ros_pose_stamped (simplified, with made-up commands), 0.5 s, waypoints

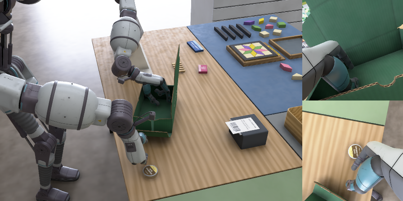R 721 -479 66, 9 76 -64, 10 -65 -76, 19, tips 21 30 153, 23 85 154, 9 54 92. L 739 -107 29, 38 -14 -91, -92 -12 -37, 16, tips 22 -34 151, 22 -88 155, 9 -54 93. Base. Camera 916 -1383 941, -14 80 -58, 99 15 -4
right_pose: {position: {x: 0.7212, y: -0.4790, z: 0.0663}, orientation: {x: -0.905, y: -0.025, z: -0.064, w: 0.419}}
right_gripper: {position: 0.0192}
right_thumb: {thumb_x: 0.0215, thumb_y: 0.0298, thumb_z: 0.1531}
right_index: {index_x: 0.0226, index_y: 0.0848, index_z: 0.1540}
right_middle: {middle_x: 0.0087, middle_y: 0.0539, middle_z: 0.0920}
left_pose: {position: {x: 0.7389, y: -0.1070, z: 0.0288}, orientation: {x: -0.722, y: 0.660, z: -0.193, w: 0.079}}
left_gripper: {position: 0.0162}
left_thumb: {thumb_x: 0.0224, thumb_y: -0.0345, thumb_z: 0.1508}
left_index: {index_x: 0.0224, index_y: -0.0881, index_z: 0.1550}
left_middle: {middle_x: 0.0087, middle_y: -0.0541, middle_z: 0.0931}
base: {forward: 0.0000, left: 0.0000, turn_left: 0.000}

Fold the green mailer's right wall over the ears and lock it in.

right_pose: {position: {x: 0.7219, y: -0.4697, z: 0.0597}, orientation: {x: -0.904, y: -0.022, z: -0.059, w: 0.423}}
right_gripper: {position: 0.0204}
right_thumb: {thumb_x: 0.0216, thumb_y: 0.0293, thumb_z: 0.1529}
right_index: {index_x: 0.0229, index_y: 0.0864, index_z: 0.1542}
right_middle: {middle_x: 0.0087, middle_y: 0.0549, middle_z: 0.0925}
left_pose: {position: {x: 0.7364, y: -0.1076, z: 0.0121}, orientation: {x: -0.722, y: 0.660, z: -0.191, w: 0.078}}
left_gripper: {position: 0.0541}
left_thumb: {thumb_x: 0.0210, thumb_y: 0.0037, thumb_z: 0.1532}
left_index: {index_x: 0.0223, index_y: -0.0882, index_z: 0.1549}
left_middle: {middle_x: 0.0087, middle_y: -0.0543, middle_z: 0.0937}
base: {forward: 0.0000, left: 0.0001, turn_left: 0.000}
